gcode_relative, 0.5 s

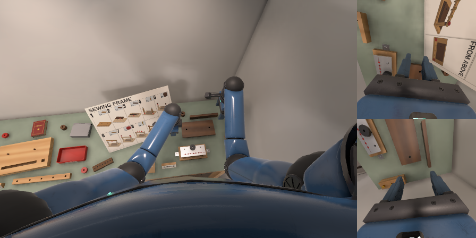R 503 -277 193, 5 1 -100, 100 -6 5, 70. L 461 -20 90, 1 3 -100, 100 -2 1, 31. Base. Camera 93 -8 951, 45 -5 -89, -12 -99 0

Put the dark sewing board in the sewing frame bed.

T1 G91 G1 X-11.9 Y-15.7 Z-98.0 A-0.9 B2.9 C2.8 S70.0
T2 G91 G1 X3.9 Y-25.2 Z-16.6 A-0.6 B0.3 C0.4 S30.6
